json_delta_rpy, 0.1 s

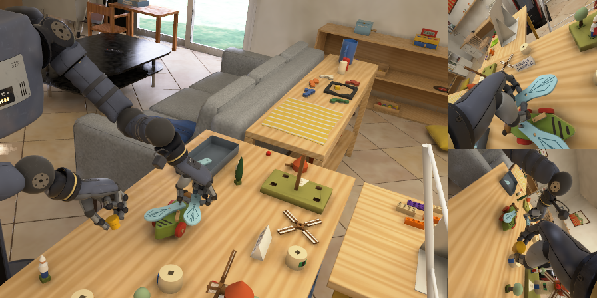R 488 -127 150, 39 9 -92, 25 95 20, 23, tips 16 27 124, 24 66 125, 6 65 125, -10 43 56, -22 42 51. L 612 76 98, 1 -1 -100, -96 -28 0, 12, tips 17 -28 107, 18 -64 108, 6 -44 63, -10 -42 56, -22 -41 51. Camera 912 -781 781, -24 84 -49, 94 33 11

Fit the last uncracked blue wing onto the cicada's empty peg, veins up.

{"right": {"grip": 0.09}, "left": {"position": {"x": -12.7, "y": 3.1, "z": -3.1}, "rotation": {"roll": -0.3, "pitch": 0.1, "yaw": -0.1}, "grip": 0.00}}
